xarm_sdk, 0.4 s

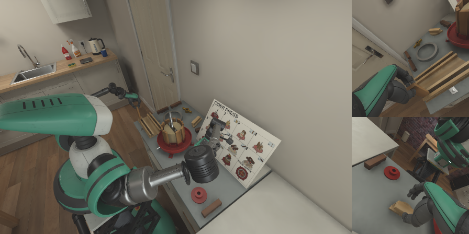R 465 -253 75, 0 -1 -100, -98 19 0, 44, tips 15 18 124, 24 76 125, 6 76 125, -10 40 66, -21 38 59. L 461 380 154, 1 1 -100, -97 25 0, 6, tips 15 -36 124, 23 -58 125, 5 -56 125, -9 -40 60, -21 -40 55. Base. Camera 59 -579 831, 48 60 -64, 72 -69 -11
right.set_servo_cartesian([464.7, -252.9, 74.7, 179.9, -0.3, -101.2])
right.set_gripper_position(387)
right.move_thumb(15.0, 17.7, 124.2)
right.move_index(23.6, 76.5, 125.5)
right.move_middle(6.4, 76.5, 125.4)
right.move_ring(-10.1, 40.0, 65.7)
right.move_little(-21.0, 38.5, 59.2)
left.set_servo_cartesian([461.0, 380.4, 153.8, -179.8, 0.5, -104.2])
left.set_gripper_position(51)
left.move_thumb(14.9, -36.1, 123.9)
left.move_index(22.8, -57.6, 125.2)
left.move_middle(5.2, -56.1, 125.0)
left.move_ring(-9.4, -40.1, 60.3)
left.move_little(-20.9, -39.7, 54.5)
base.move(0.0, 0.0, 0.0)

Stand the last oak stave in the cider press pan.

right.set_servo_cartesian([464.5, -253.1, 74.6, 179.9, -0.3, -101.2])
right.move_thumb(15.1, 17.3, 124.1)
right.move_index(23.6, 76.6, 125.5)
right.move_middle(6.4, 76.6, 125.4)
right.move_ring(-10.1, 39.7, 65.0)
right.move_little(-20.6, 38.6, 59.3)
left.set_servo_cartesian([424.1, 286.0, 181.6, -179.5, 0.3, -131.8])
left.set_gripper_position(0)
left.move_thumb(16.9, -56.1, 115.9)
left.move_index(21.4, -48.3, 121.9)
left.move_middle(5.1, -46.1, 120.2)
left.move_ring(-10.4, -40.1, 57.3)
left.move_little(-20.9, -40.7, 52.5)
base.move(-0.1, -0.1, 0.0)
